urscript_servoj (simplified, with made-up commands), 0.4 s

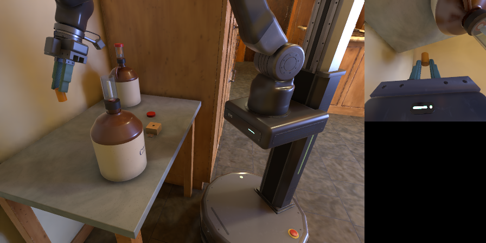R joints 8 46 59 22 57 -54, 733 -83 277, 37 27 -89, -59 81 0, 21. Torso joints 465. Camera 631 510 460, -34 -80 -50, -92 39 0
servoj([0.1379, 0.7979, 1.0308, 0.3900, 0.9903, -0.9343])
rq_move(206)
set_torso([0.465])

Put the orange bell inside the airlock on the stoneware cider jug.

servoj([0.0602, 0.5523, 1.2431, 0.2481, 0.9200, -0.5521])
rq_move(215)
